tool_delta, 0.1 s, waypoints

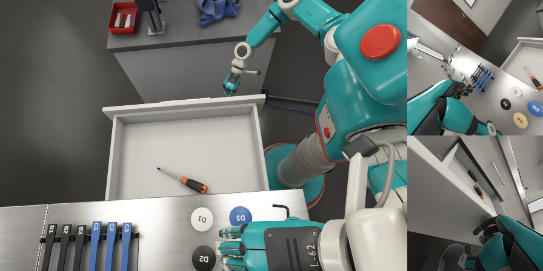R 50 757 457, -9 98 -16, -49 -18 -85, 9, tips 11 16 72, 11 43 72, 4 29 49, -7 27 43, -14 26 39. L 40 259 -11, 0 100 0, 100 0 5, 63, tips 10 8 81, 14 -69 82, 3 -70 83, -8 -70 80, -19 -69 68. Camera 816, -7 93 36, 100 8 0

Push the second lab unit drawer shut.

R540559512499501492502t500499500i500503501m500500499r500500500l501500499 L498500501500500500500
